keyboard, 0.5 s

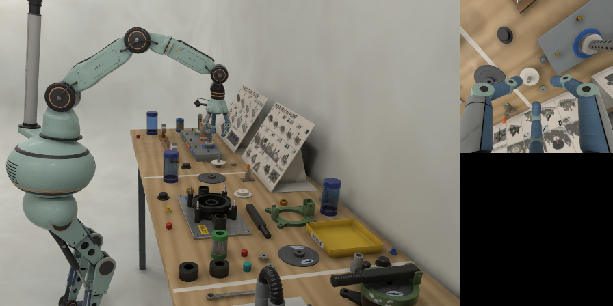R -38 495 1853, -3 100 1, 74 1 67, 53, tips 0 -35 146, 30 17 146, -30 17 147. Base. Camera 641, 2 30 95, 100 -5 0

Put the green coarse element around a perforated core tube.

B -5 -59 -5.3
